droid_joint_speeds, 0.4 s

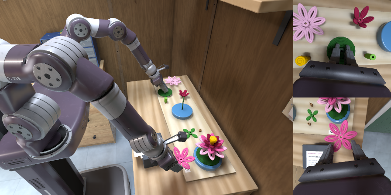R joints 19 -6 83 77 84 15 68, 450 -264 131, 47 10 -87, 21 -98 0, 57. L joints 15 45 46 62 98 14 58, 586 276 49, 52 -11 -85, -21 -98 0, 19. Torso joints 788. Base. Camera 314 -562 699, 13 76 -63, 98 -21 -5

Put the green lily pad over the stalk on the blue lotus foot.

[0.00, 0.00, 0.00, 0.00, 0.00, 0.00, 0.00, 0.46, -0.04, -0.14, -0.20, 0.30, -0.17, 0.00, 0.17, 0.87, 0.000, 0.000, 0.000, 0.000]
